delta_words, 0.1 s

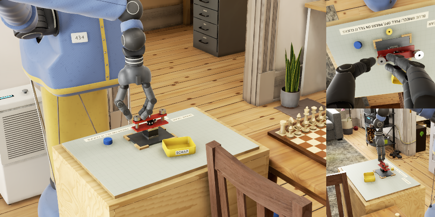R -104 771 1691, -1 100 0, 95 1 32, 25, tips 0 -24 177, 15 24 178, -15 23 178. Camera 894, -1 41 91, 100 1 0

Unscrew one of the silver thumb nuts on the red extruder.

R down 1 away 2 cw 24 close 1t500500500i500500500m500500501
